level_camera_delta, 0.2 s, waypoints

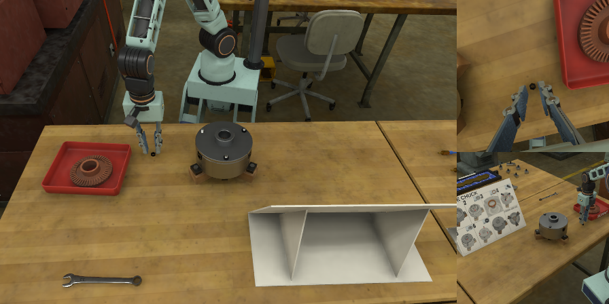R -193 674 646, 0 100 0, -100 0 -6, 24. Base. Camera 1583, 4 73 69, 100 -6 0

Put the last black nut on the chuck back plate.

R501518500500498500501
